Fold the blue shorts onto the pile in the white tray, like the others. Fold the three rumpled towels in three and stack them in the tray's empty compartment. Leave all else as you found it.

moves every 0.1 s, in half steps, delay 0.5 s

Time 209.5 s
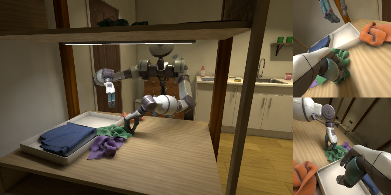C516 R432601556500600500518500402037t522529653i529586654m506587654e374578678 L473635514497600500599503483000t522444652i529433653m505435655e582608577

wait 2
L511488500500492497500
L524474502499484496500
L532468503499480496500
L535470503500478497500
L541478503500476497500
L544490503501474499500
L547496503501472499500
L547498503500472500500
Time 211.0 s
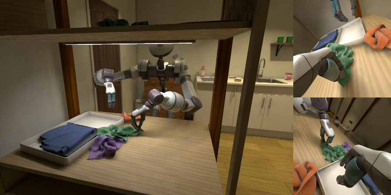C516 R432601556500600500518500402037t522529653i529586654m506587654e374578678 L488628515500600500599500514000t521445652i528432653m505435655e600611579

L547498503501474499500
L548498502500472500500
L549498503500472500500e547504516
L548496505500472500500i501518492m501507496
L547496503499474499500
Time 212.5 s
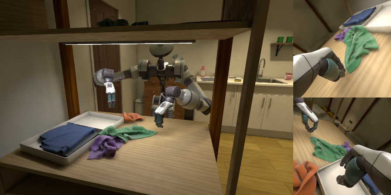C516 R432601556500600500518500402037t522529653i529586654m506587654e374578678 L524626518500600500565500576000t521444652i529432654m505439653e631618591

R536514477500518500500t500498500m500502500 L487496498500514500500t499521502i501485502m499483502
R548518472501522501500 L485496498500518500500t499526501i500482501m500480501
R549518471501522501500t500499500 L485494498500520500500t500521500i500486500m501486499
R548520472500522500500 L485494498500520500500t500511499i499493499m501488499
R546518474499522501500 L485494498500520500500t501504500
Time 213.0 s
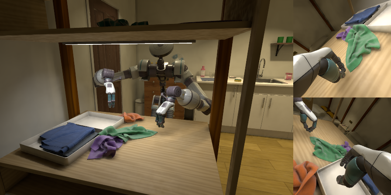C516 R432601555500600500517500402038t522529653i529587654m506587654e374578678 L525626518500600500564500577000t522446652i531430654m505437654e631618592

R546518474499522501500 L483496499500520500500
R545518472500522500500 L485496498500518500500m500499500
R547520471500522500500e532514446 L485496498500518500500t500499500i500501500
R547518471500522500500 L485494498500518500500
R546518474500522503500 L485494498500520500500
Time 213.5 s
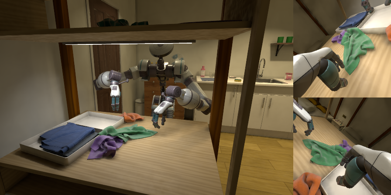C516 R444606548500600500497500400042t521527653i530589654m506589654e381584663 L521624518500600500576500565042t520474653i530410655m506413654e629616589

R548520475500522503500 L485496498500520500500t500499500
R543526476500520500500 L483502499500520500500
R539532478500518500500 L480508499501520501500
R535540484500514500500 L479514498501520501500
R533544486500512500500 L479520498500520500500
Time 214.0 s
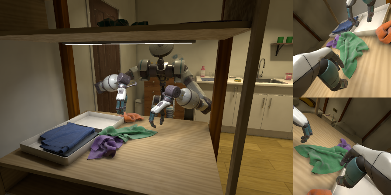C516 R455610542501600500479500402042t521527653i530589654m506589654e388588652 L517623517501600500585499552044t521474653i530410655m506410654e626614587

R530546486499512501500e528520477 L480522499500522500500
R530542486499512501500 L480520499500520500500
R520526492 L489512500500512500500
R507510499500502500500
hold
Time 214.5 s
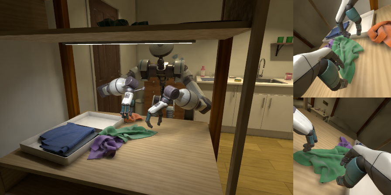C516 R467619536500600501461501408042t521527653i530589654m506589654e400595639 L512625517500600500594499534043t521473653i530410655m506410654e620613584

hold
R500500500
hold
hold
hold
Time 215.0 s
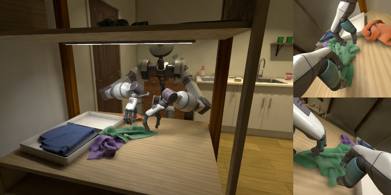C516 R472626533500600500455500411042t521527653i530589654m506589654e403598636 L509628517501600500597499523043t521473653i530410655m506410654e618613583

R499500501 L500500500
hold
hold
hold
R500514500 L500508500
R500526500499500501500 L500516500500502503500
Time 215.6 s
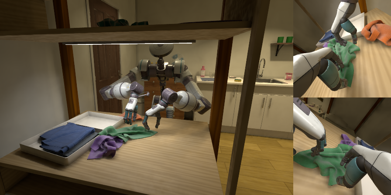C516 R472626533500600500455500411042t521527653i530589654m506589654e403598636 L509628517501600500597499523043t521473653i530410655m506410654e618613583

R500534500 L500522500
R501530499496502501500 L500522500498500504500
R501530499 L500522500498500504500
R501528501496500501500 L501520501
R500518500 L501512499500500503500
L500504500
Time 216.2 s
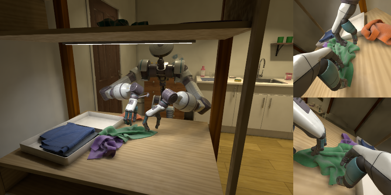C516 R471629534500600500455500411042t521527653i530589654m506589654e403599637 L509630517500600500597500523043t521473653i530410655m506410654e618614584

hold
hold
hold
R500504500 L500504500
R500506500 L500506500
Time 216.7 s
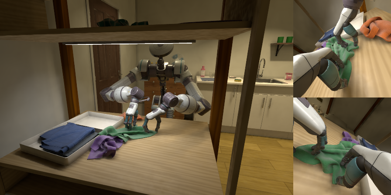C516 R472636533499600497455497411042t521527653i530589654m506589654e404603639 L509635517497600499597503522043t521473653i530410655m506410654e619617586

R500508500 L500508500
R500508500 L500508500
R500508500 L500510500
hold
R499508499
hold
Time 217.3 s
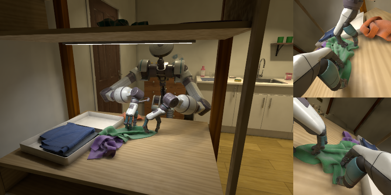C516 R472636533499600497455497411042t521527653i530589654m506589654e404603639 L508635517497600499597503522043t521473653i530411655m506410654e619618587

Li499500500
R500508500 L500510500m501501501
Lt501500501
Rt500499500
Rt500498501 Li500501499
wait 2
Li500499500
Rt500501500i500499500m500499500 Lt501497500i500500501m500502500
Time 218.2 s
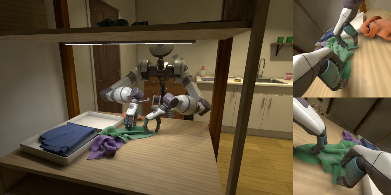C516 R472637533499600497455497411042t521527653i530589654m506589654e404604640 L508636517497600499597504522042t521473654i529411654m506411655e619618587

R499510499t500505500i500496500m500496500 Lt500494500i500503501m499505500
L500508497t500493500
R499508499t500505500i500496500m500495500 Lt500493500i501506500m500505500
Rt500506499i500496500m500495500 L500510497t500494500i501506500m500505500
Ri500496500 Lt500494500i500506500m500505500
Rt500505500i500496500m500495500 Lt500494499i500506500m500505500
R499510499i500496500m500495500 Lt500493499i500507499m500505500
Rt500504500i500496500m500495500 Lt500494499i500507499m500505500
Rt500506500i500496500m500495500 Li500506500m500505500
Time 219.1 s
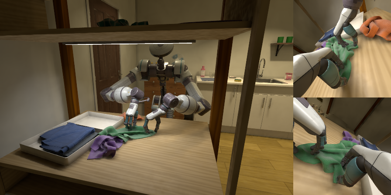C516 R472637534499600497455497411034t521530654i529585654m506584654e404604640 L509635517497600499597504522030t521466654i530416655m506416654e619618587

R497508497i500496500m500495500 Lt501496500i500504500m500504500
Rt500506499i500496500m500495500 Li500505500m500504500
Rt500501499i500496500m500495500 Lt500496500i500506500m500504500
R499510499i500495500m500495500 L500510500t500496500m500504501
Ri500495500m500495500 Lt500495500i500506500m500504501
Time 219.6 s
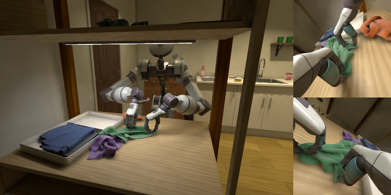C516 R472637534499600497455497411024t521534654i529579654m506577654e404604640 L509636517496600499597504522015t521459653i530425654m506422654e619618587

Ri500495500m500495500 Lt500495500i500507499m500505500
Rt500499501i500495500m500495500 L501510499t500494500i500507499m500499500
Ri500495500m500495500 Lt500494500
Ri500494500m500495500 Lt500492499
R499510499i500494499 Lt501487495i499509497m500505499
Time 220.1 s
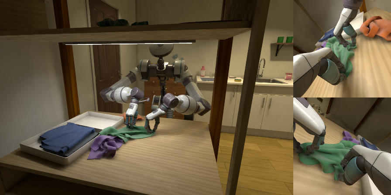C516 R472637533499600497455497411012t521538653i529572655m506569654e404604640 L508636517496600499597504522004t521454653i530432655m506428654e619618587

Rt501507499i500495498m500498499 Lt503475490i498517493m501510497
Rt502520495i500488495m501494497 Lt505466484i498523489m501512495
Rt504532489i499481491m501490494 Lt506467485
Rt504534487i499478490m501488494 Li501523489
R499508499t504534487
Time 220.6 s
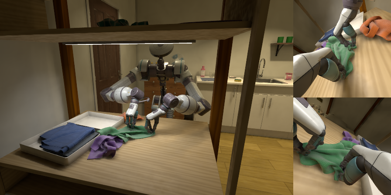C516 R472637533499600497455497411005t521538653i529565656m506562655e404604640 L509636517497600499597504522000t521450654i530437655m506429654e619618587

Ri497479490m502489494
R499510499i499477490 L500510497
Rt505534487
hold
Rt505535486
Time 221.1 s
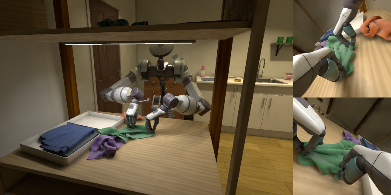C516 R472637533499600497455497411001t520541653i530563655m504560655e404604640 L509636517497600499597504522000t518447653i529438655m506433653e619618587

Ri497477489
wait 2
R500496500501498501500 L501496499501498499500
R500482500503496500500 L504484499501496499500
R501470499503496500500 L507474499501494499500
R501464501501496499500 L507466502500494497500
R503462503501496499500 L507464502500496497500
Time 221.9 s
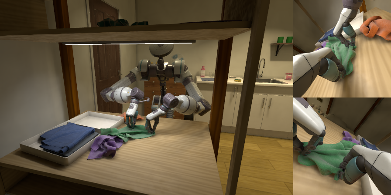C516 R472637533499600497455497411001t520540653i531562655m505560655e404604640 L509636517497600499597504522000t518447653i529438655m506433653e619618587

R501466501501496499500 L506468500500496497500
R503466500503494500500 L506470500503496497500
R503466500501494501500e495478491 L506468500501494499500
R503462500499492501500 L508464500499494499500
R503460497496488501500 L511462500496492501500
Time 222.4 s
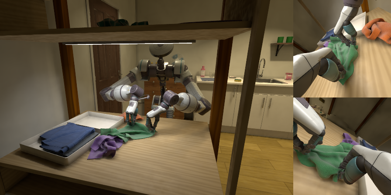C516 R472630534499600499458499409001t520540653i530562655m505560655e403601638 L510629517498600499596502526000t518447653i529438655m506433653e620615585

R504458496493484504500 L510458499493492504500
R507458493491482505500 L511458498490490504500
R507456493490482507500 L513456496490490504500
R507456493490480507500 L514456498488490505500
R507456493490480507500e486474502 L513456499488490505500
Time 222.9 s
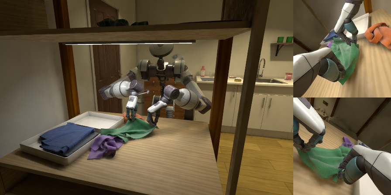C516 R473620533499600498465498407001t520540653i530562655m505560655e402596637 L512620517499600499595501532000t518447653i529438655m506433653e621612584

R506456492490480504500 L513456499488488505500
R505456493490480504500 L513456496490488504500
R505456493488480505500 L513456496490490504500
R506456492490480507500 L511456498488490505500
R506456492490482507500 L513456499488490505500
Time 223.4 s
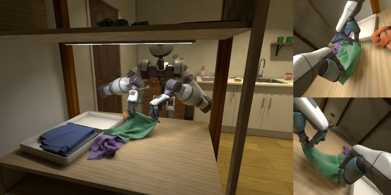C516 R474610531494599490480489403001t521540653i530563655m505560655e400593637 L515610516496599490592508539000t518447653i529438655m506433653e625610584

R506456492488482505500 L513456499488490505500
R505456493488480505500 L514456498488488505500
R505456493488480505500e487478507 L513456499490488504500
R505456493490480507500 L511456498489490502500
R506454492490484507500 L510454496487492504500i499523489
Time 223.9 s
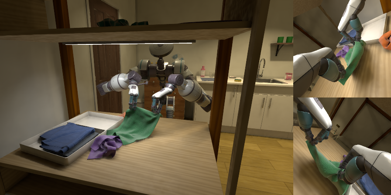C516 R475598529491598480498479402001t521541653i531563655m505560655e397587637 L518598515493598480587516547000t518447653i529438655m506433653e629609584

R506450492488488505500 L510454493488494505500
R506450492488492505500 L509450492488496505500
R505448490488494505500 L509446489487496504500t505486495i499509496m500502500
R505446490486494505500 L508444488486498505500
R505446490486494505500e500478494 L508446488486498505500
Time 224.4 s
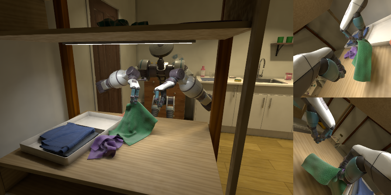C516 R477585526490594468518470406000t522541653i531563655m505560655e395581638 L522585514492594468581525553000t518446653i529438655m506435652e632606584

R505446490487496507500e500474492 L507448490487498507500t504487495i499509496m500502499
R505444490487496507500 L507446490487498507500t503492497i500506497m500500499
R505448490487496507500 L507448490487498504500t503495498i500504498m500499500
R503446489487494507500 L508446488487496504500t502499499i501502499m500498501
R505446490487494507500 L506446489486496505500t502500499i500501499
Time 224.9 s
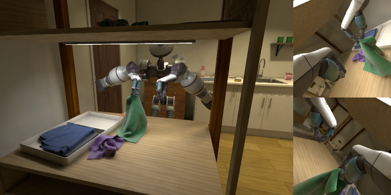C516 R478573523488590457524461411000t522541653i531563655m505560655e395578636 L524572511489590458578534552000t519446653i530436655m506435653e632603582

R505446490487496507500 L506446489486498505500
R505446490487496507500e502478493 L506446489486498505500i500501500
R505446490486496505500e500476494 L508448488488498505500
R505448490487494507500 L509446489487498507500e503482494
R505448490487494507500 L508446488486498505500
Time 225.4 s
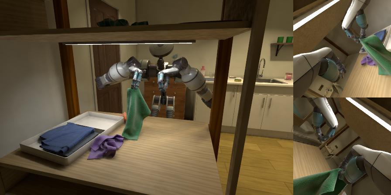C516 R479558520485584447531453417000t522541653i531563655m505560655e396572634 L525558508486584448575543549000t519447652i531435655m506433654e632599581

R505444490487496507500 L509446489486498505500
R505452490487496507500 L506452492488498505500
R503468494 L503468494491498502500
R500488497
hold
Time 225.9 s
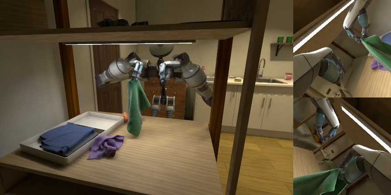C516 R480543517483576437537446424000t522541653i531563655m505560655e396567632 L527543505483576438572553545000t519448652i531435655m506433654e632595579

L500502500
hold
hold
hold
hold
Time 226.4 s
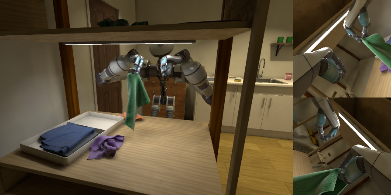C516 R481535515481571432541442429000t522541653i531564655m505560655e397563630 L528535503482571432570558542000t519448652i531435655m506433654e631592577

hold
hold
Li499502499
hold
hold
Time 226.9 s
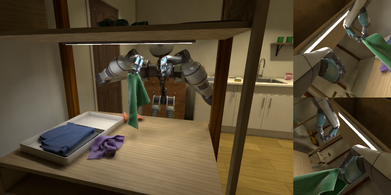C516 R481535515481571432541442429000t522541653i531564655m505560655e397563630 L528535503482571432570558542000t519448652i531435655m506433654e632592577

hold
hold
hold
Li500501500
hold
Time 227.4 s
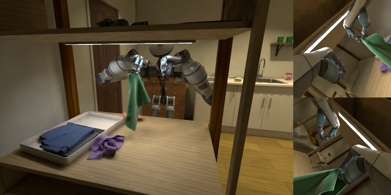C516 R481535515481571432541442429000t522541653i531564655m505560655e397563630 L528535503482571432570558542000t519448652i530435655m506433654e632592577

hold
hold
hold
hold
hold
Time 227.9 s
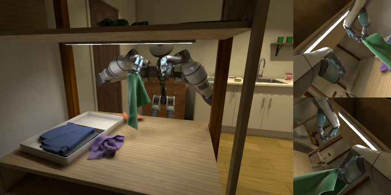C516 R481535515481571432541442429000t522541653i531564655m505560655e397563630 L528535503482571432570558542000t519448652i530435655m506433654e632592577

hold
hold
hold
hold
hold
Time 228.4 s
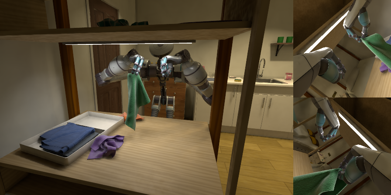C516 R481535515481571432541442429000t522541653i531564655m505560655e397563630 L528535503482571432570558542000t519448652i531435655m506433654e632592577

hold
hold
hold
hold
hold
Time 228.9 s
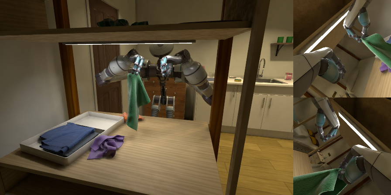C516 R481535515481571432541442429000t522541653i531564655m505560655e397563630 L528535503482571432570558542000t519448652i531435655m506433654e632592577

hold
hold
hold
hold
hold
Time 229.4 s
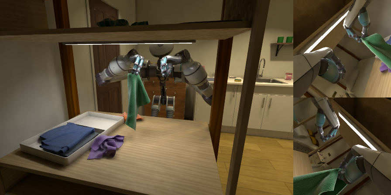C516 R481535515481571432541442429000t522541653i531564655m505560655e397563630 L528535503482571432570558542000t519448652i531435655m506433654e632592577

hold
hold
hold
hold
hold
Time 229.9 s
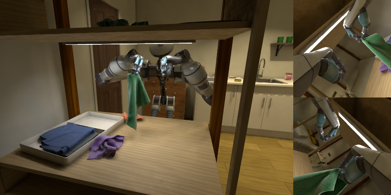C516 R481535515481571432541442429000t522541653i531564655m505560655e397563630 L528535503482571432570558542000t519448652i531435655m506433654e632592577

hold
hold
Li500502499
hold
hold
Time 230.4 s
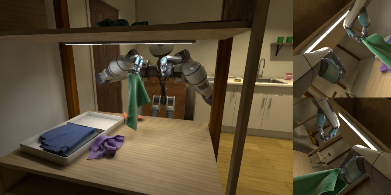C516 R481535515481571432541442429000t522541653i531564655m505560655e397563630 L528535503482571432570558542000t519448652i531435655m506433654e632592577

hold
hold
hold
hold
hold
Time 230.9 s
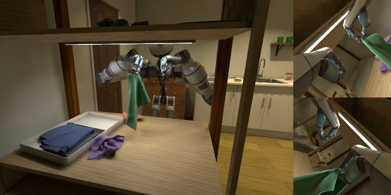C516 R481535515481571432541442429000t522541653i531564655m505560655e397563630 L528535503482571432570558542000t519448652i531435655m506433654e632592577

hold
hold
Li500501500
hold
hold
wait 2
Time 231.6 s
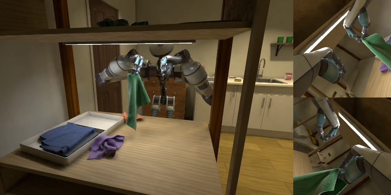C516 R481535515481571432541442429000t522541653i531564655m505560655e397563630 L528535503482571432570558542000t519448652i531435655m506433654e632592577

hold
hold
hold
hold
R498502486497492500500 L518512516507494505500t502500500i500500499m500498500
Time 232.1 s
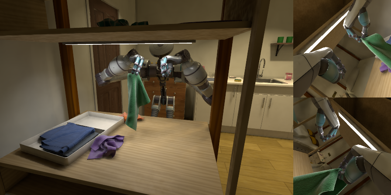C516 R481535515481571432541442429000t522541653i531564655m505560655e397563630 L528535503482571432570558542000t519448652i531435655m506433654e632592577

R498504472494484500500 L535526533514488509500t501510501i501489501m500490501
R497506464494482500500 L547534539518486511500t501523502i500479501m500481501
R497502464494482500500 L547534539519484512500t501526501i499480501m500481500
R497502464497482500500 L545532540519484512500t501518500i499484499m500487500
R496504463497482500500 L545532540518484511500
R497504464494482500500 L545532540518486511500t500502500
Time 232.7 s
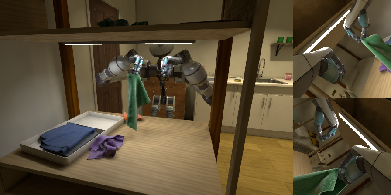C516 R481535513484570431543442431000t522541653i531564655m505560655e397564631 L530537505483573434568558546000t519448652i531435655m506431654e632593578

R497506464494482500500e499496501 L545532540518486511500i499499500
R497506464496482498500 L547532539518484511500
R497504464496480498500 L545532540519484509500t500499500
R497504464494480500500t503534487 L544534539519486509500
R496504460494482500500 L544534539519486509500
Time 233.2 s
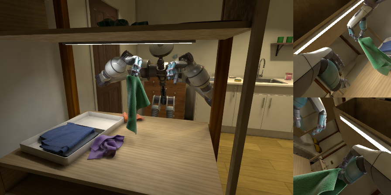C516 R480536503496567426555439442000t522541653i531564655m505560655e397566631 L543547517482581445553555564045t521475653i531409655m506410655e642601586

R496510449497478500500 L541538533518486502500
R493510436496474498500 L538542530519488497500
R490512430496474498500 L534544528519488494500
R492512429496474498500 L534546528519488494500
R494510429494472497500 L536542527517488492500
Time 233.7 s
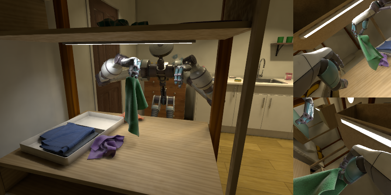C516 R480537494508564424563437453000t522542653i531564655m505560655e397564630 L554555527480587455540549577045t521475653i530409655m506410655e649605592

R494512429493472498500 L536542527517490492500
R494512429493472498500 L536542527519490494500
R496512436494474500500 L534542525517490495500e541482524
R507518463499482501500 L525530518512492495500e546468520
R520526495503492503500 L514514512507496496500e535468511
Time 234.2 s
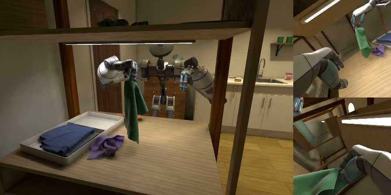C516 R479540475528562426571435473000t523542653i531564655m505560655e411568617 L565567536488594468530534589045t521474653i530409655m506410655e657607600

R526530519504498504500
R528534531504498504500e474524519
R530536532505498506500
R533534532507498505500 L501500499
R534532531506498503500
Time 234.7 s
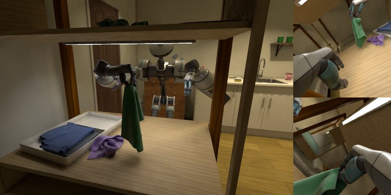C516 R480545463543559432574434488000t523542653i531564655m505560655e429567604 L573576541494598479525522594045t521474653i530409655m506410655e665604604

R535534533506498503500
R534536531507498505500
R531534531507498505500
R531536531506498503500
R531534528507498502500e485512514
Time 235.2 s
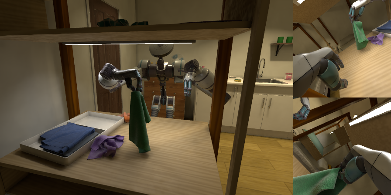C516 R488553471541564435577437486000t523542653i531564655m505560655e424572608 L573576542495598480525521595045t521474653i530409655m506410655e666602605

R519522518
hold
hold
hold
hold
